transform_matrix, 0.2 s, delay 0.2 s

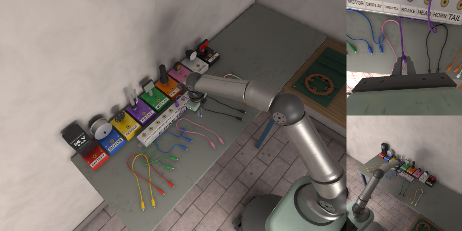R 651 18 123, -9 -2 -100, 20 -98 0, 12. Camera 277 479 1117, 39 -32 -86, -72 -69 -7
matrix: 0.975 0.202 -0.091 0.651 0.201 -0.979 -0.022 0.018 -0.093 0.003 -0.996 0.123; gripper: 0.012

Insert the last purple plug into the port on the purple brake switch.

matrix: 0.961 0.133 0.243 0.751 0.130 -0.991 0.030 0.084 0.244 0.003 -0.970 0.140; gripper: 0.000
